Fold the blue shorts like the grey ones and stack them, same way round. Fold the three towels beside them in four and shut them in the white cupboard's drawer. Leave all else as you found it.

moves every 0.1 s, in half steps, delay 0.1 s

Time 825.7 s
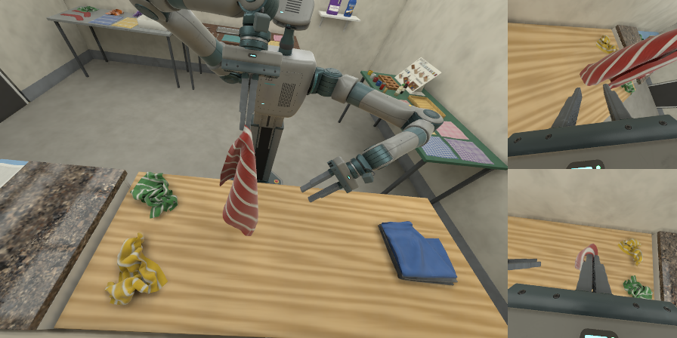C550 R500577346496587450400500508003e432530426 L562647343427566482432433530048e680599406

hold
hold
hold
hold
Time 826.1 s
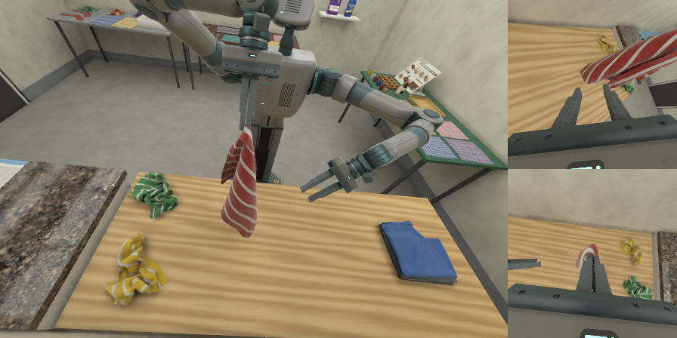C550 R500577346496587450400500508003e432530426 L562647343427566482432433530048e680599406

hold
hold
hold
hold
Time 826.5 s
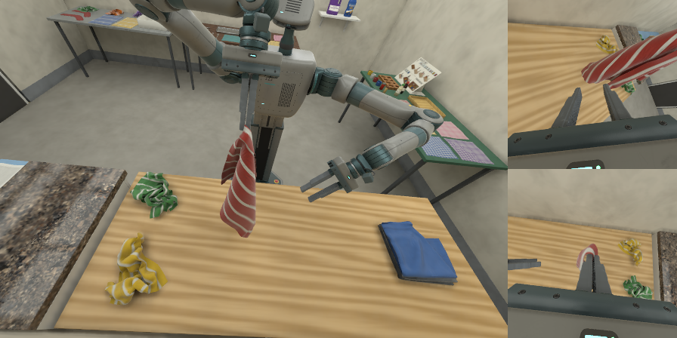C550 R500577346496587450400500508003e432530426 L562647343427566482432433530048e680599406

hold
hold
hold
hold
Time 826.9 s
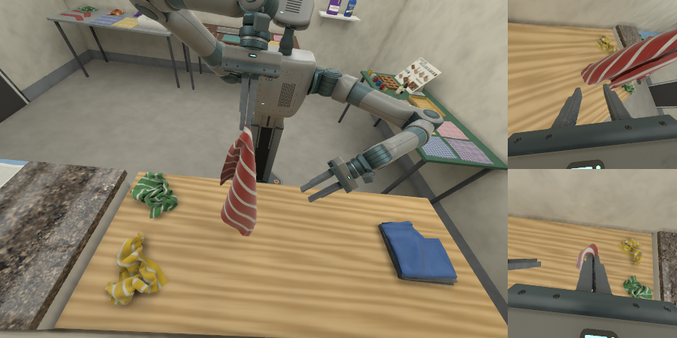C550 R500577346496587450400500508003e432530426 L562647343427566482432433530048e680599406

hold
hold
hold
hold
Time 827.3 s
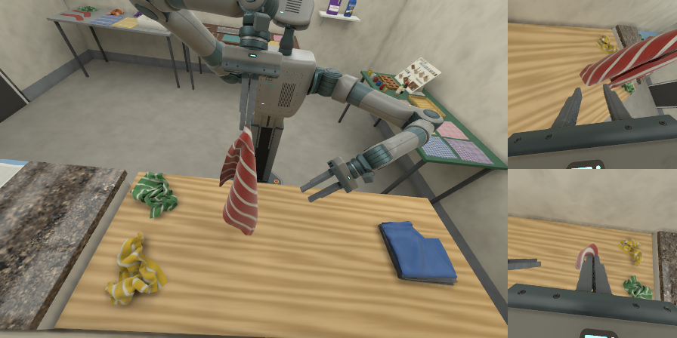C550 R500577346496587450400500508003e432530426 L562647343427566482432433530048e680599406

hold
hold
hold
hold
hold
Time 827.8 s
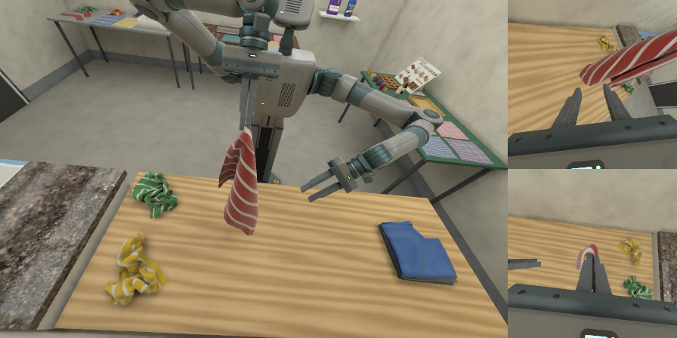C550 R500577346496587450400500508003e432530426 L562647343427566482432433530048e680599406

hold
hold
hold
hold
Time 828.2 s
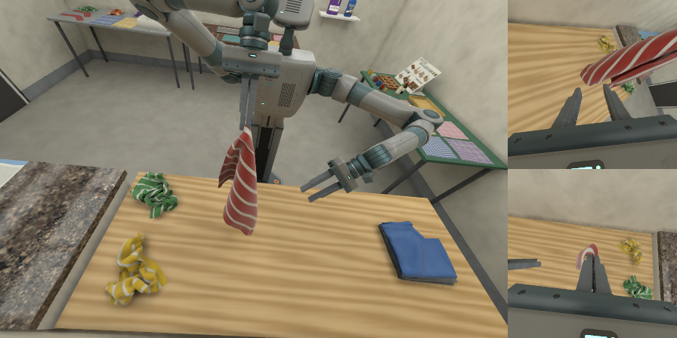C550 R500577346496587450400500508003e432530426 L562647343427566482432433530048e680599406

hold
hold
hold
hold
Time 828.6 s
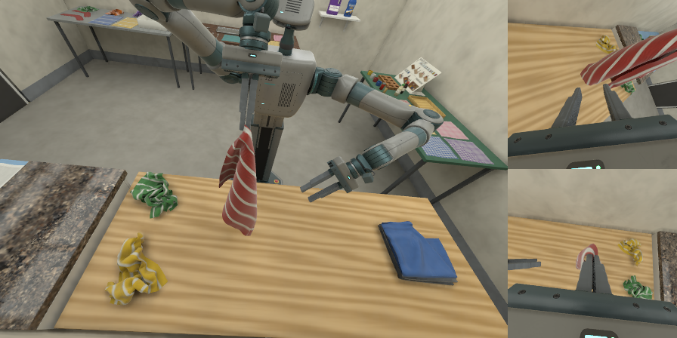C550 R500577346496587450400500508003e432530426 L562647343427566482432433530048e680599406

hold
hold
hold
hold
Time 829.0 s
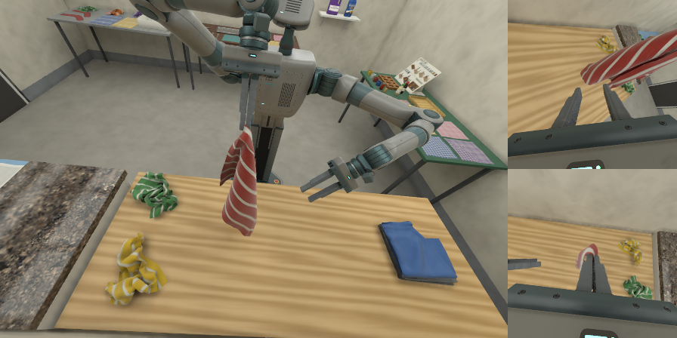C550 R500577346496587450400500508003e432530426 L562647343427566482432433530048e680599406

hold
hold
hold
hold
R499498504499506496500 L497498503498500499500
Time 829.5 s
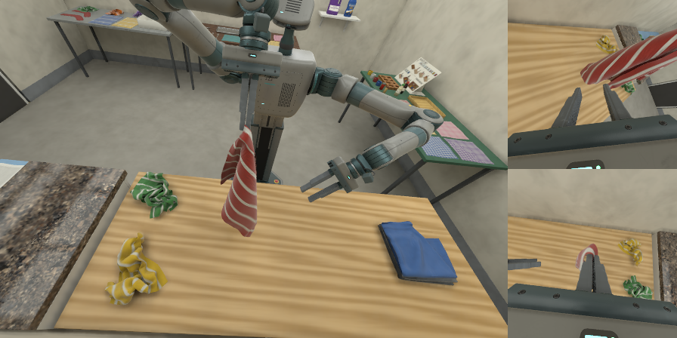C550 R500577346496587450400500508003e432530426 L562647343427566482432433530048e680599406

R499498504499514491500 L496500505496502499500
R499498504501524485500 L493504508492504499500
R499498504500534481500 L491506510488506498500
R499498504499538479500 L490508511485506499500
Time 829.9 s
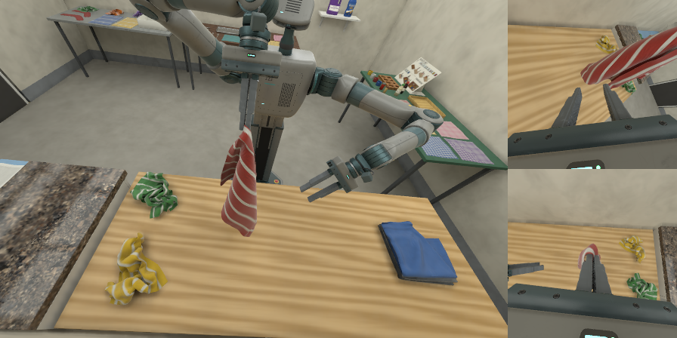C550 R500577346496587450401505516003e432530427 L562648343428566481432434532048e680599406

R499498504499542477500 L490508511485506499500
R499498504499542477500 L492508512485506499500
R499496504499542477500 L490508511485506499500e500500500
R499498502499542477500 L490508511486506498500
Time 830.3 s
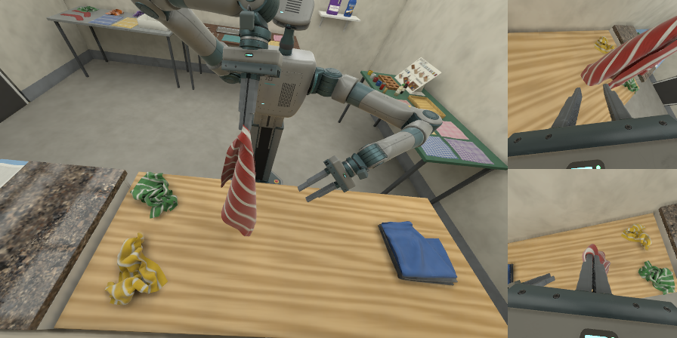C550 R500577346496587451409517538003e432529427 L560649345427565478433437539048e681600406

R499498502499542477500 L490508511486506498500
R497498503499542477500e510494503 L490508511486506498500
R497498503499542477500 L490510511485506499500
R499496504499542477500 L490508511485506499500
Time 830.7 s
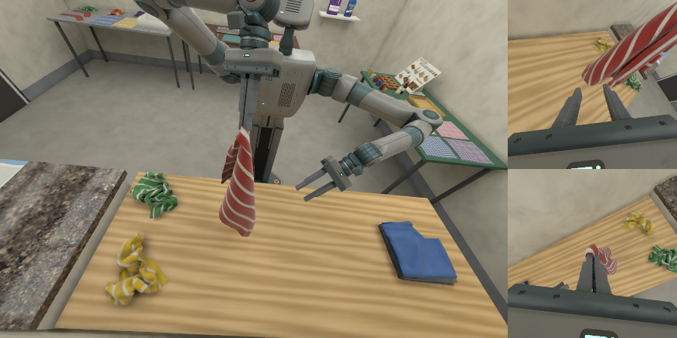C550 R500578346495588452423527557003e433528427 L559651346427564476433441546048e681600407

R499498504500542475500 L490508511485506499500
R499498504500542475500 L490508511485508499500
R497498503500542475500 L490510511485508499500
R497498503499542477500 L490510511485506499500
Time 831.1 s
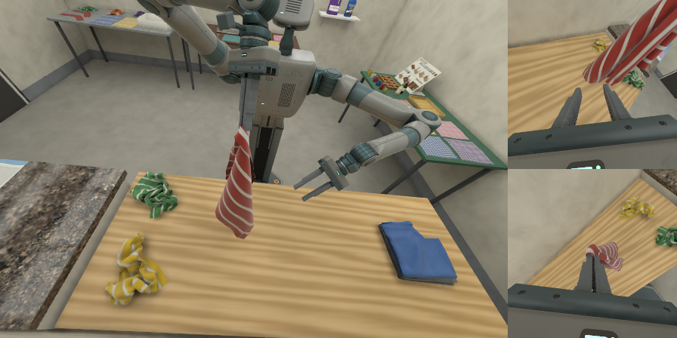C550 R500577346496588453442537573003e434527428 L558653347426562473435446553048e681602407

R499498504499542477500e508490502 L490508511485506499500
R499498504499544477500 L490508511486506498500
R499498504497544476500 L490508511486506498500
R499498504497544478500 L490508511486506498500
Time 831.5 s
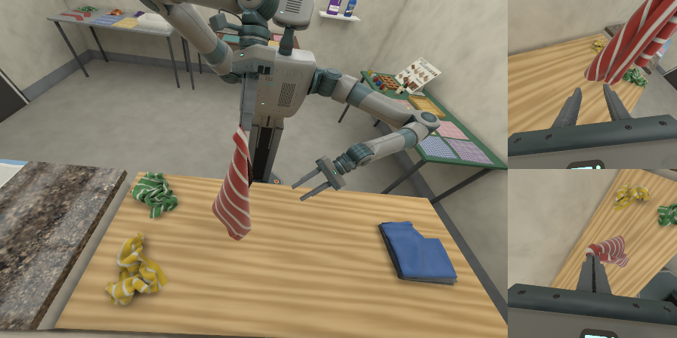C550 R500577346496588453466543584003e434526429 L557654349426560471437450559048e682603407

R499498502497542478500 L487508513485506499500
R499498502499542479500 L490508511485506499500
R497498503499542477500 L490510511485506499500
R497498503499542477500 L490508511485506499500
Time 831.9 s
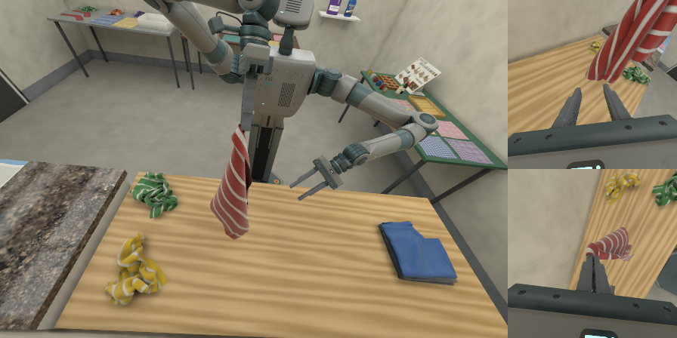C550 R500577346496588453492546588003e435524430 L555656350425558469438456565048e682605407

R497498503497542476500e508492507 L490508511485506499500
R499498504497542476500 L489508513486506498500
R499498504497542478500 L490508511486506498500
R499498504499544479500 L490508511485506499500
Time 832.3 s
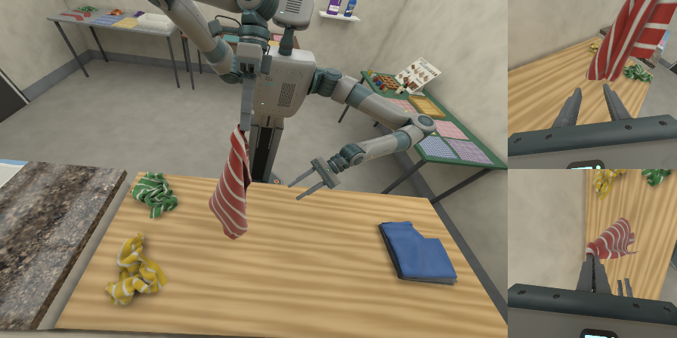C550 R500577346497588453518547587003e436523432 L554658352424556467440461570048e682607408

R499498504499542479500 L490508511487506500500
R499498502499530485500 L493506508490506499500
hold
hold
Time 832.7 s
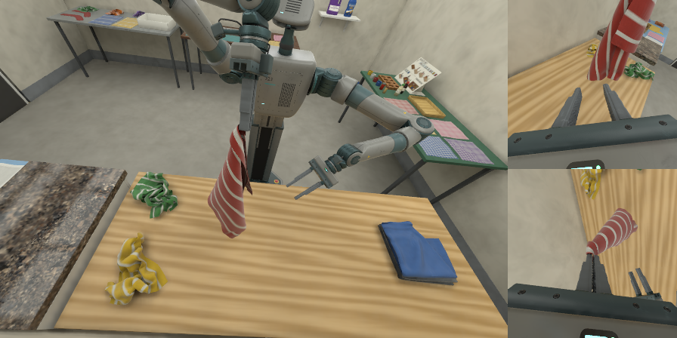C550 R500577346496588453540544580003e437522433 L553659353423554466443466575048e682609408

hold
hold
hold
hold
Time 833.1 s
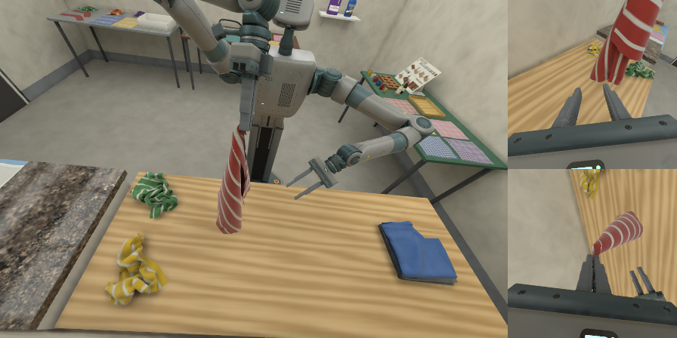C550 R500577346496588453542544579003e437522433 L553659353423555466443467575048e682609408

R496498505
R494498504
hold
hold
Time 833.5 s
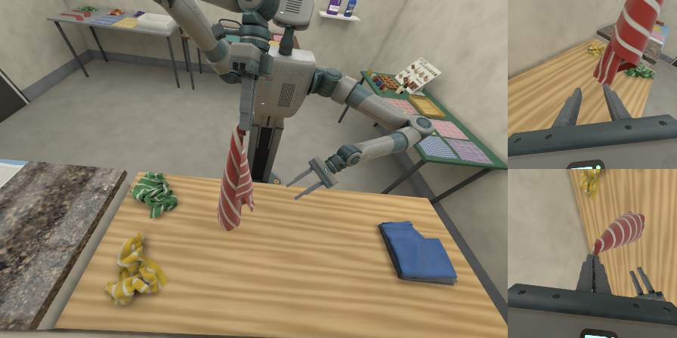C550 R500577346496588453542544579003e437522433 L553659353423555466443467575048e682609408

hold
hold
hold
hold
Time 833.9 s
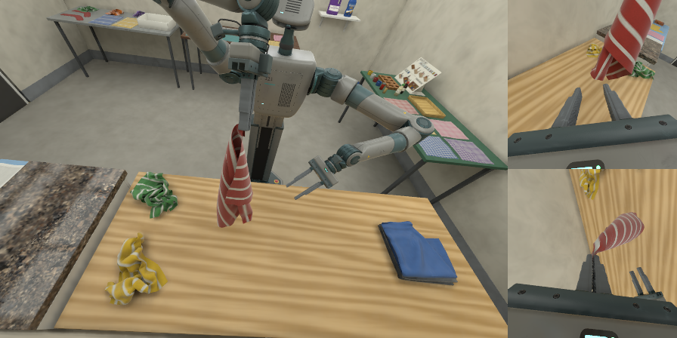C550 R499577346496588453542544579003e436522433 L553659353423555466443467575048e682609408

R499498504501514492500 L496502507496502501500
R501498503499528483500 L492506510491504501500
R501496503499538479500 L490508511487504500500
R501498503499542477500 L490510511487506500500
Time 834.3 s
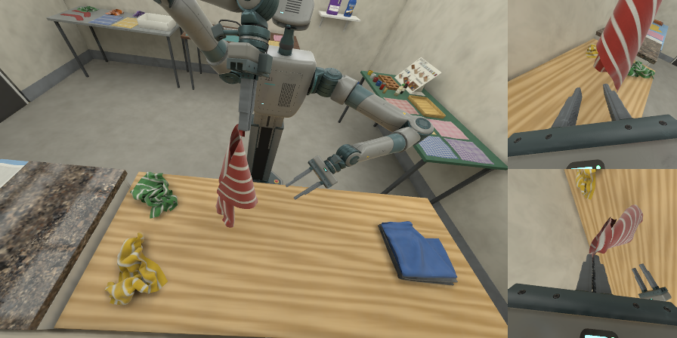C550 R499577346496588453550542576003e437522433 L552660353423553465444469577048e682610408

R501498504499542477500 L490508511485506499500
R499498504499542479500e511488506 L487508513485506499500
R497498503497542478500 L487508513485506499500
R497498503497544478500 L487506515485506499500
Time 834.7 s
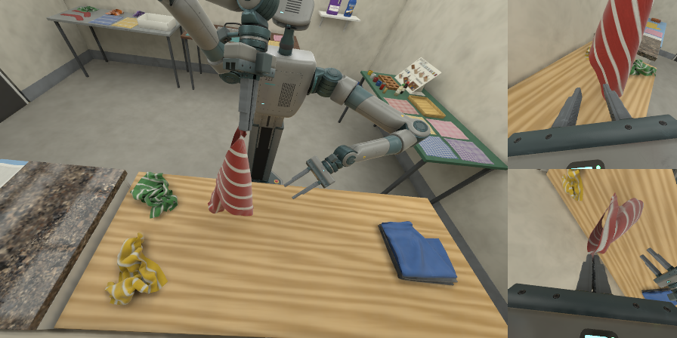C550 R500577346497589454571535561003e437521434 L551662355422551464446475581048e682614409

R499498504497544476500 L487506515485506499500
R499498504499544477500 L487506515485506499500
R499498504499542477500 L487508513485506499500
R497498501499542479500 L487508513485506499500
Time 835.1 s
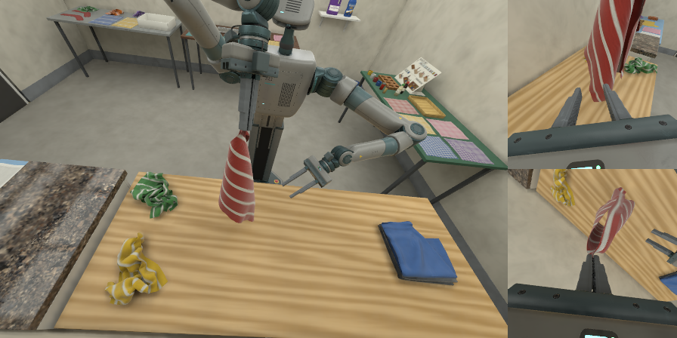C550 R500577346497588453587525542003e439519436 L549663356421548463449482584048e682617409

R497498501499542479500 L487508513485506499500
R499498504499542479500e499508491 L487508513486506498500
R499496504497542476500 L489508513486506498500
R499498504497544476500 L490508511486506498500
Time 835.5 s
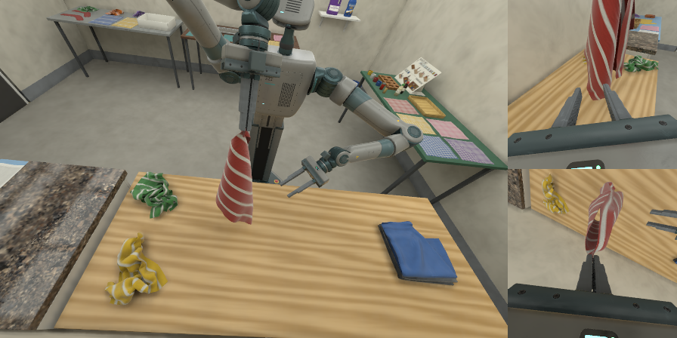C550 R500577346496588453597515520003e440518436 L547664358420546462452489587048e681621410

R497498503497544476500 L491510510485506499500
R499498504499542479500 L493510508485506499500
R499498504500538481500 L496512507485506499500
R501502504501532484500e502506488 L499514504488506498500
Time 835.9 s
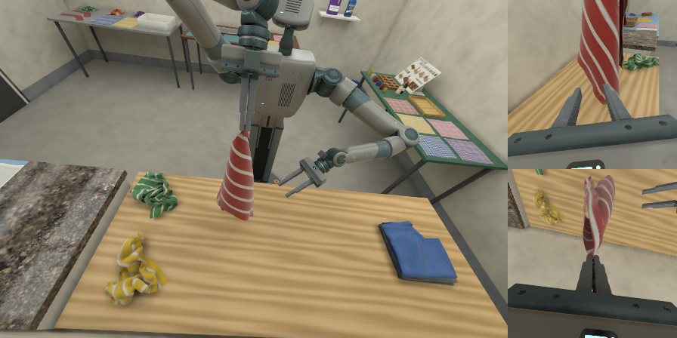C550 R500577346497588453600502497003e439518437 L546666359419544461455496589048e681625410

R499514504504522489500e493520477 L499516504
R497528501506512494500e489526469 L497518501
R497546501508506496500 L497522503
R497564501509502499500 L497524501
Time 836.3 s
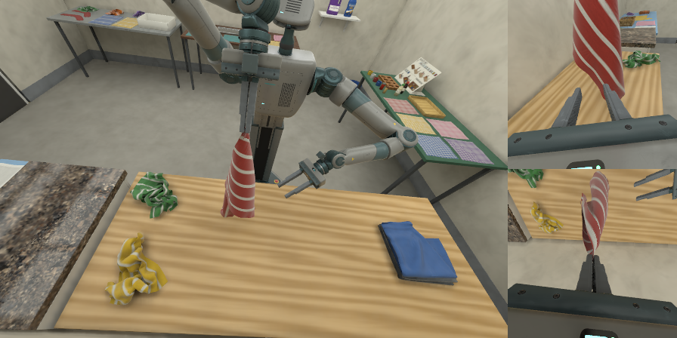C550 R500579346497589455599496485003e439519435 L546669359418542461457500590048e681627411

R499578504509500499500 L499528504
R499588504509500499500 L499528504
R499590504507500498500 L499528502
R499586504507500498500 L499526502
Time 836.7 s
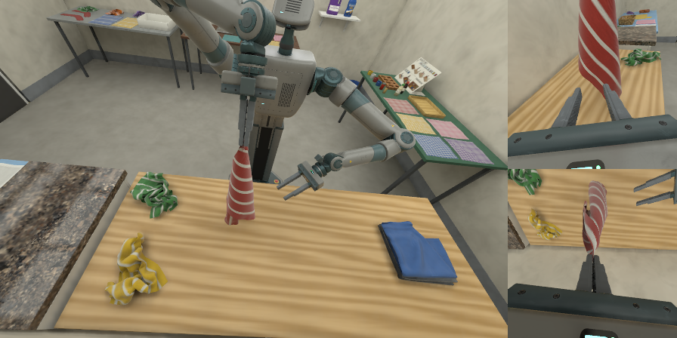C550 R500592346497592460599496484003e438523430 L546673359418542461457500590048e680630412

R499570504 L499520502
R499552504504500499500 L499514504
R499530504e504508489 L499508504
hold
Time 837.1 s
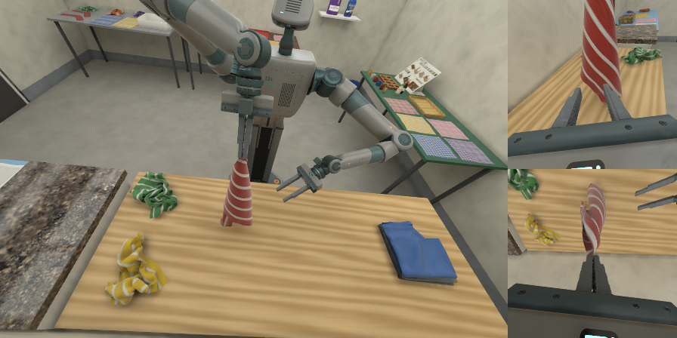C550 R500603346497593462599496484003e436527426 L546677359418542461457500590048e680632413

L499500502
hold
hold
hold
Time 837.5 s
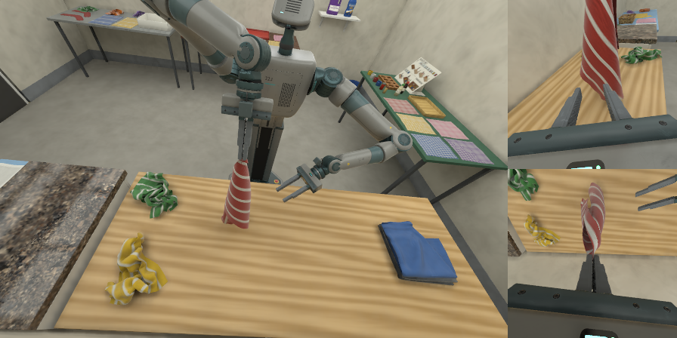C550 R500605346497593463599496484003e437527426 L546677359418542461457500590048e680633413

hold
R499498504
hold
hold
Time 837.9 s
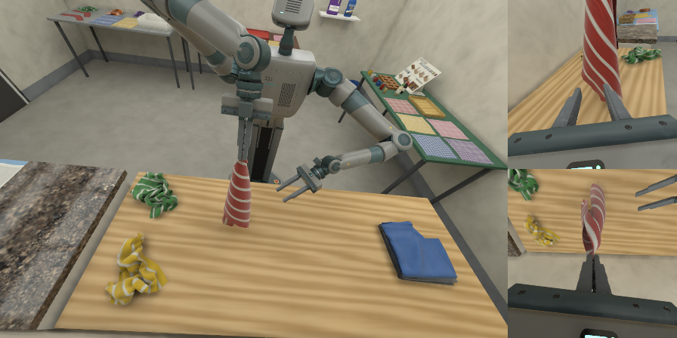C550 R500605346497593463599496484003e437527426 L546677359418542461457500590048e680633413

hold
hold
hold
hold
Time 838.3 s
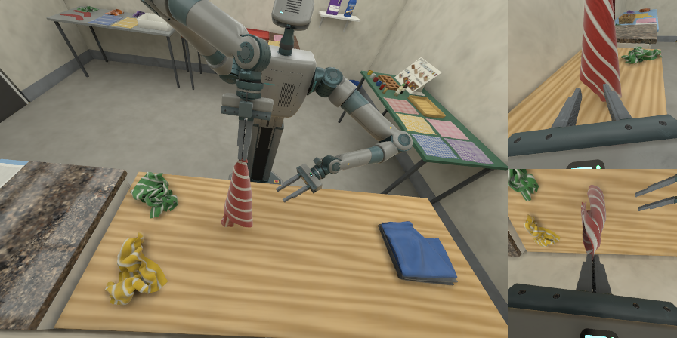C550 R500605346497593463599496484003e437527426 L546677359418542461457500590048e680633413

hold
hold
hold
hold
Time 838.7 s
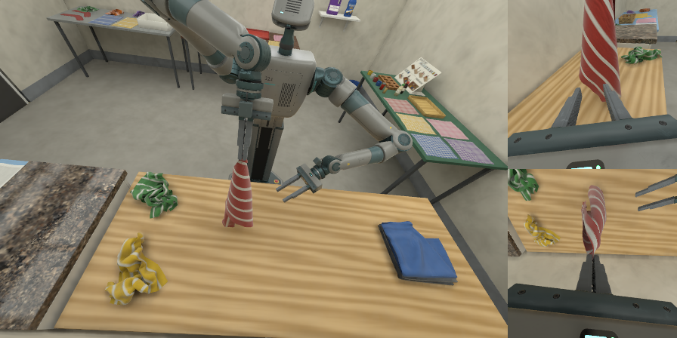C550 R500605346497593463599496484003e437527426 L546677359418542461457500590048e680633413

hold
hold
hold
hold
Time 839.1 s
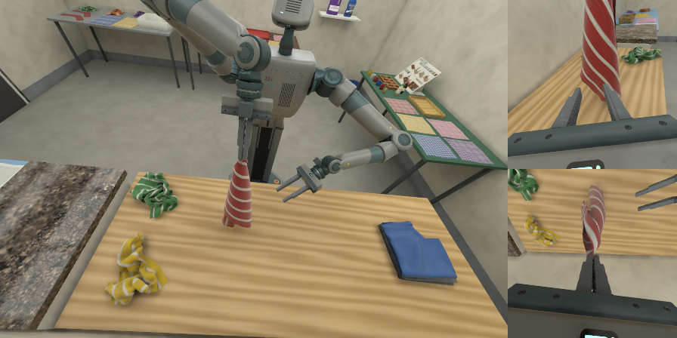C550 R500605346497593463599496484003e437527426 L546677359418542461457500590048e680633413

hold
hold
hold
hold
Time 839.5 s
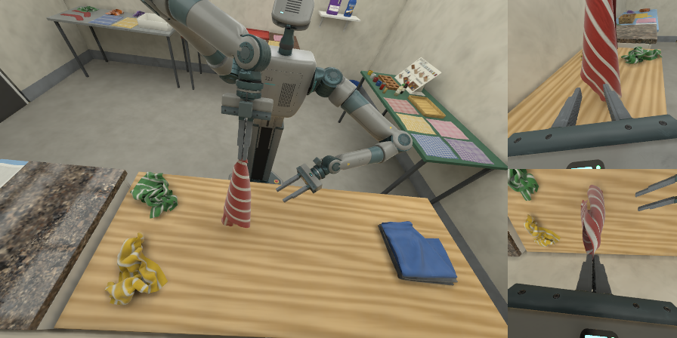C550 R500605346497593463599496484003e437527426 L546677359418542461457500590048e680633413

hold
hold
hold
hold
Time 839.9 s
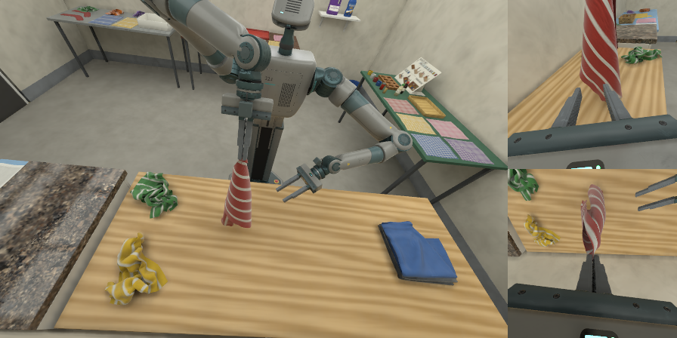C550 R500605346497593463599496484003e437527426 L546677359418542461457500590048e680633413

hold
hold
hold
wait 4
L491498516500496500500e495518503
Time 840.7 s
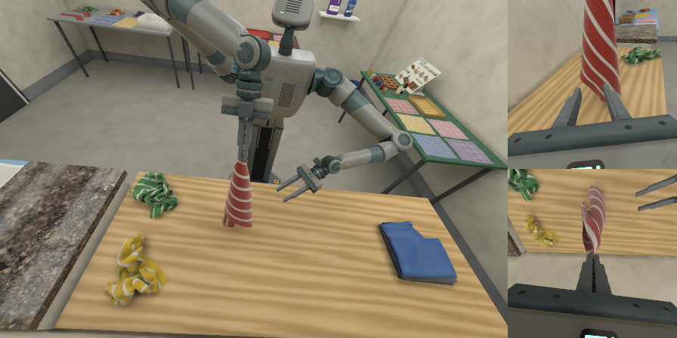C550 R500605346497593463599496484003e437527426 L546677359418542461457500590048e680633413

L484500530500490500500e490544511
L469500551500482500500e479578518
L460498565500476500500e464602520
L452496571497472501500e444614516
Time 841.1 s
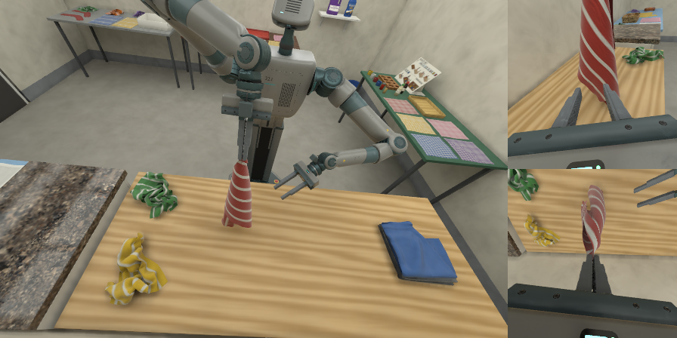C550 R500605346497593463599496484003e437527426 L543678364421543457452500588048e679638414

L449496567497468501500
L443496559497468501500
L441496552499468502500
L437496545499468502500
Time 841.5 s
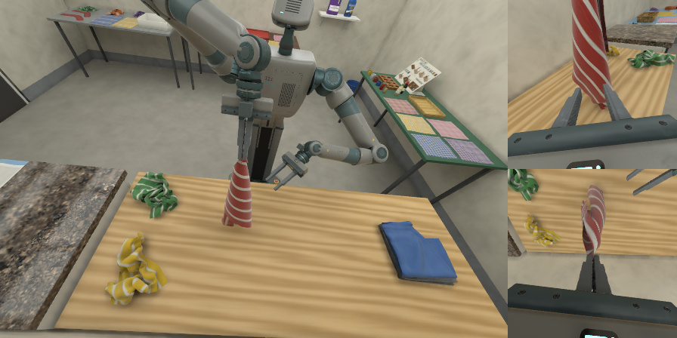C550 R500605346497593463599496484003e437527426 L535678374429542444438500579048e669656416

L434496540497466501500
L430496534497466503500
L427496531497466503500e336600512
L424498528497466503500e333588517
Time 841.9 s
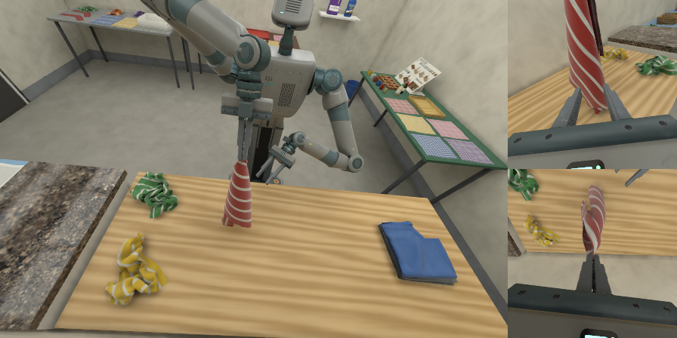C550 R500605346497593463599496484003e437527426 L524677380439541432425500567048e648675416

L422498527495468503500e329576522
L423498523495470503500e340564528
L431498519495472503500e356548529
L443496513497478501500
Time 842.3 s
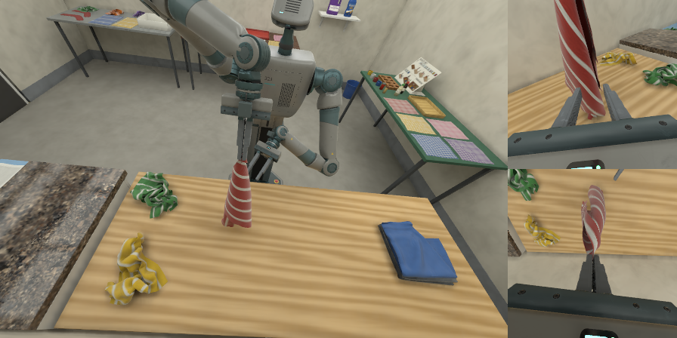C550 R500605346497593463599496484003e437527425 L512678384451538422415500553048e622688419

L457496509497482501500
L475498506
L488498505
L497498503
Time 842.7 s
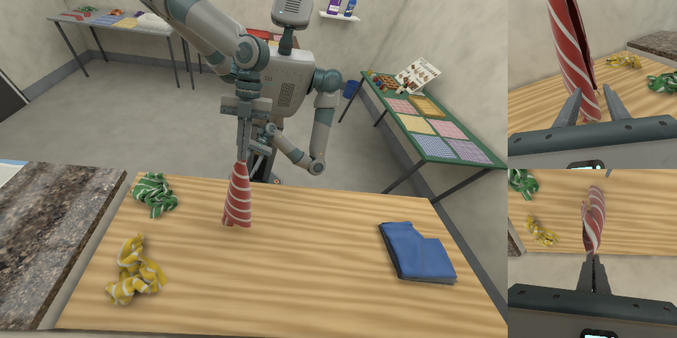C550 R499605346498593463599496484003e437527425 L505677385459537417410500545048e606693423

hold
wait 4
L504498501
hold
L506498502
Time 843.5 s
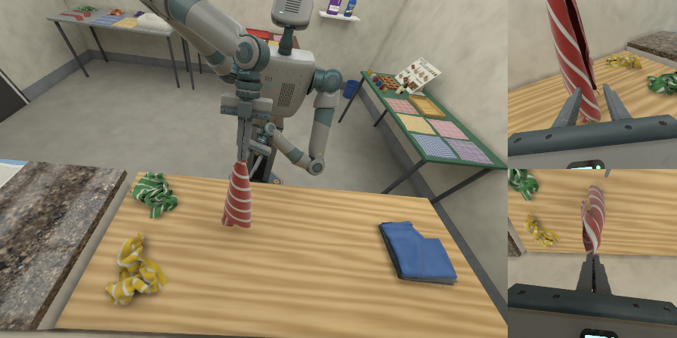C550 R499605346498593463599496484003e437527425 L505677385459537417410500544048e605693423

hold
hold
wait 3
L496498494
L491496489497498501494
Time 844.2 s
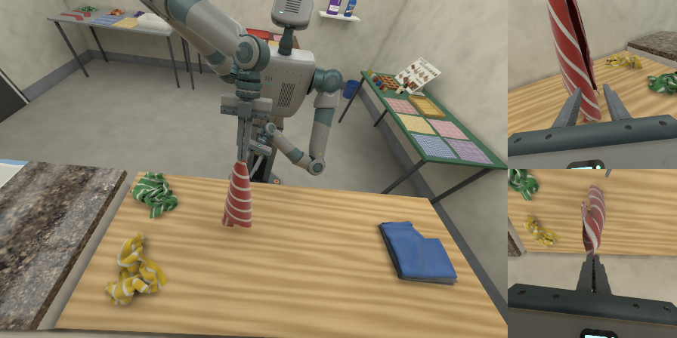C550 R499605346498593463599496484003e437527425 L505677385459537417410500544048e605693423

L482494477495498503500
L476494469492498504491
L472494464492498504500e487488481
L471492461492498504495e485486480
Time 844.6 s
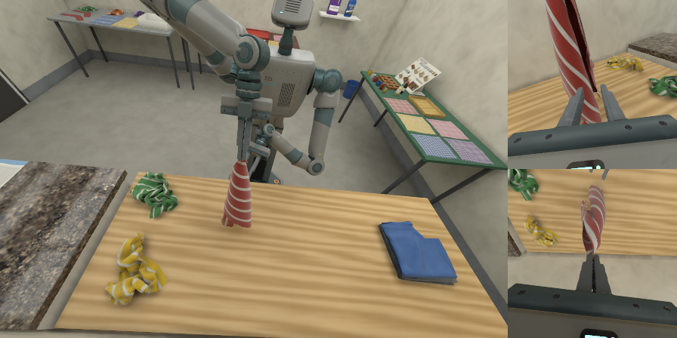C550 R499605346497593463599496484003e437527425 L503677382459535416410500544037e604692423

L471492461492498504500e483486480
L471492461492498504496e485488482
L474492464492498504500e484490484
L477492467492498504500e485492487
